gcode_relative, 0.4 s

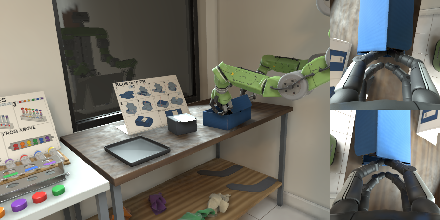R 641 -150 106, 26 51 -82, 92 14 38, 0, tips 19 -9 146, 18 6 146, -18 7 147, -18 -7 147. L 599 120 104, 40 -41 -82, -92 -14 -37, 2, tips 18 14 144, 18 -3 143, -18 -9 144, -18 8 144. Base. Camera -193 1088 426, 77 -59 -24, -62 -78 -7

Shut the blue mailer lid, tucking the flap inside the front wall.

T1 G91 G1 X0.0 Y0.0 Z0.0 A0.0 B0.0 C0.0 S0.5
T1 M100 (thumb) 0.0 5.6 -2.6
T1 M100 (index) 0.0 -9.4 -4.6
T1 M100 (middle) 0.0 -11.4 -4.8
T1 M100 (ring) 0.0 10.8 -4.9
T2 G91 G1 X0.0 Y0.0 Z0.0 A0.0 B0.0 C0.0 S0.1
T2 M100 (thumb) 0.0 -29.0 -15.7
T2 M100 (index) 0.0 38.0 -26.7
T2 M100 (middle) 0.0 37.2 -26.5
T2 M100 (ring) 0.0 -37.3 -26.5
